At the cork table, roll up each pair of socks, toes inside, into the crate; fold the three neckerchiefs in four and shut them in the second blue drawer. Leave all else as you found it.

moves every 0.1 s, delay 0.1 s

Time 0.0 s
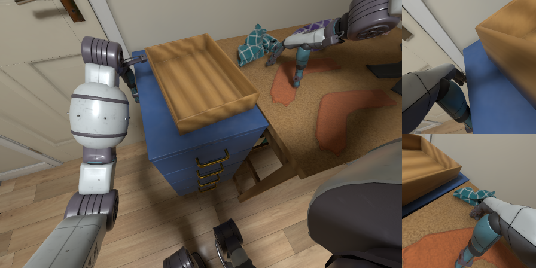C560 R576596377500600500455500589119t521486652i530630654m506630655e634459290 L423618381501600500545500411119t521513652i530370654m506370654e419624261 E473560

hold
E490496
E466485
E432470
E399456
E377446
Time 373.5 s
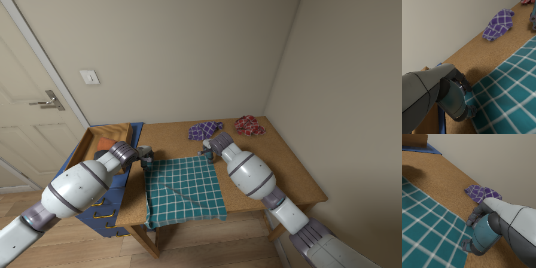C541 R508671396500600501478499598040t522528653i530588654m506588654e587642284 L425670385500600501498501400040t521472653i530412655m505412654e362618260 E494541

R500504500 L500503500
R500504500 L500504500
L500504500
Rt500500501
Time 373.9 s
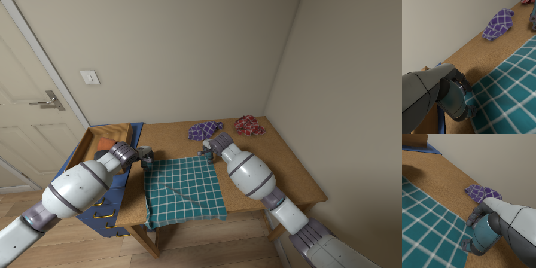C541 R508671396500600501478499598040t522528653i530588654m506588654e586642284 L425671385500600501498501400040t521472653i530412655m505412654e362618260 E494541

Lt500500501
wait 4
L500503500
R500503500t500501500i500498500m500498500 Lt500499500i500502500m500502500
Rt500503500i500499500m500499500 Lt501497500m500501500
Rt501508498i500496499m500498499 Lt501492498i500504499m500502499
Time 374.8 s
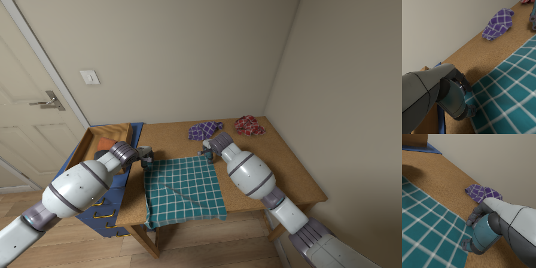C541 R508671396500600500478500598038t521529653i530588654m506588654e586642285 L425671385500600500498500400038t521471653i530412654m505413654e362618260 E494541

R500503501t501513497i500493498m500497499 Lt501487497i500507498m500503499
Rt501515497i500491498m500496499 L500502501t502485497i500508498m500504499
Rt502518496i500489498m500494499 Lt502482496i499510498m500506499
R500502500t501513497m500494499 L500502501t501486497i499508499
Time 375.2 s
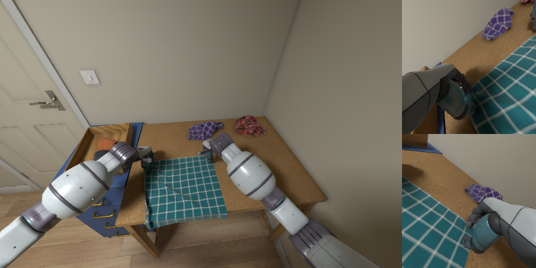C541 R508672396500600501478499598023t522539651i530581653m506584653e586642284 L425671384500600500498500400024t522462651i530419653m506416653e362618260 E494541

Rt501508498 L500502500t500492498m500504499
R500503500t499500500i500498500 L500502500t500500501i500501500m500502500
Rt499495502i500501501m500499501 L500503500t499505502i500499501
Rt499493503i500503502m500500501 Lt499507502i501498501m500500501
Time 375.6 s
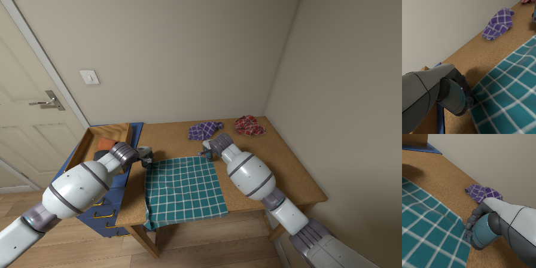C541 R507672396500600501478499598005t523551649i530574652m506579652e586642284 L425672385500600501498501400006t523449649i529426652m506421652e362618260 E494541

R500503500t499493503i500504502m500501501 L500504500t499507502i501497502
R500504500t499494502m500500501 Lt499507502i500496502m500500501
Lt499507502
Rt499495502 L500504500i500495501
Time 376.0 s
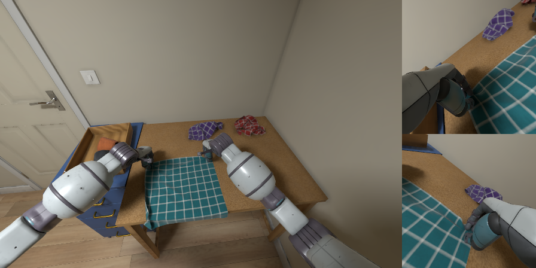C541 R507672397500600501478499598010t522546651i530574653m506578654e586642284 L425672385500600502498502400010t522454651i530426653m506421653e362618260 E494541

Rt499494502i500505502m500501501 L500504500t499507502i500495501m500499501
R500504500t499493502i500504502m500500501 Lt499507503i500496502m500500501
Rt499491502i500504502 L500503500t500504502i500498501m500499501
R501504500t499490502 Lt500500501i500501501m500501500
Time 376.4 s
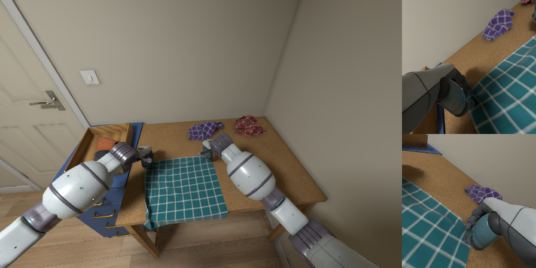C541 R507672397500600501478499598012t522544652i530575654m506578654e586642284 L425671385500600502498502400012t522455651i529424654m506422654e362618260 E494541

Rt499491502i500505501 Lt500499500i500502500
R500504500t500496502i500502501m500498500 Lt500498500m500502500
R500503500t500500501i500500501 Lt500495499i500505499m500503499
Rt500505499i500496499m500497499 L500503500
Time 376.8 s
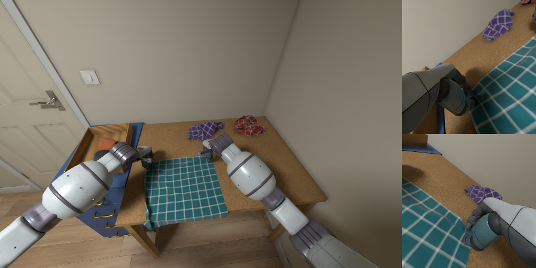C541 R507671396500600501478499598015t522541653i530576654m506578655e586642284 L425671385500600502498502400011t522455652i529425654m506423654e362618260 E494541

Rt501511497i500492498m500495498 Lm500502499
Rt501512496i500491497 Lt500497499i500505499m500502500
Rt501514496i500492498m500495499 L500503499t501493498i500507498m500504500
R500502501t501512496i500491497m500496499 Lt501490497i500509497m500504499
